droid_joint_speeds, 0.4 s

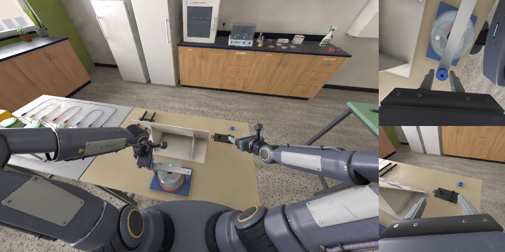R joints 56 13 40 134 -29 -16 166, 465 -255 198, 79 22 -58, 26 -97 0, 80. L joints 22 13 33 129 144 -50 -49, 324 195 160, 0 0 -100, -100 -8 0, 38. Torso joints 592. Base. Head 1 48. Camera 51 1 744, 67 1 -74, 2 -100 0

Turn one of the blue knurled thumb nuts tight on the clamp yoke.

[0.00, 0.00, 0.00, 0.00, 0.00, 0.00, 0.00, 0.27, -0.23, -0.03, -0.27, 0.00, 0.08, 0.04, 1.89, 0.66, 0.000, 0.000, 0.000, 0.000, 0.00, 0.00]
